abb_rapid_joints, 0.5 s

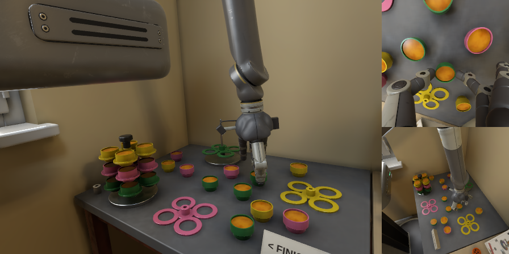R joints 1 55 -3 113 -9 11 -29, 527 -44 45, 4 -6 -100, 87 50 0, 43, tips 0 -35 176, 30 114 166, 0 31 178, -30 114 165. Torso joints 923. Camera -59 -277 324, 76 61 -22, 61 -79 -8
MoveAbsJ [0.7,55.1,-2.9,113.4,-9.3,10.8,-28.6], vmax, fine, tool0;
g_MoveTo 42.7;
Set_thumb [0.0,-34.5,175.6];
Set_index [30.3,114.4,165.6];
Set_middle [0.0,31.5,177.9];
Set_ring [-30.3,114.2,165.4];
Set_torso [923.3];

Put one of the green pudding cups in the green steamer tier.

MoveAbsJ [-7.1,46.8,-2.4,120.6,-11.0,12.4,-28.4], vmax, fine, tool0;
g_MoveTo 27.7;
Set_thumb [0.0,-25.8,173.2];
Set_index [30.3,104.1,172.1];
Set_middle [0.0,16.4,173.6];
Set_ring [-30.3,98.7,174.7];
